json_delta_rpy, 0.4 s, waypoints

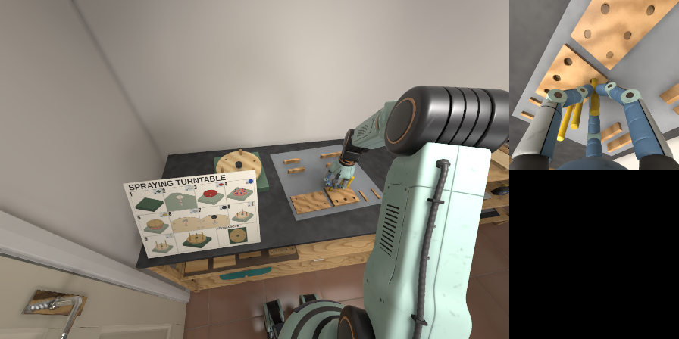R 460 -222 70, 0 -1 -100, 97 24 0, 6, tips 0 -9 146, 9 6 146, -11 6 146. Base. Camera 51 199 692, 66 -10 -74, -14 -99 0

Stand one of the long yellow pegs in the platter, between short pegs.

{"arm": {"position": {"x": 7.3, "y": 12.6, "z": 59.0}, "grip": 0.00, "thumb": {"thumb_x": 0.0, "thumb_y": 14.3, "thumb_z": -8.2}, "index": {"index_x": -18.9, "index_y": -10.7, "index_z": -12.9}, "middle": {"middle_x": 18.8, "middle_y": -10.3, "middle_z": -12.0}}}
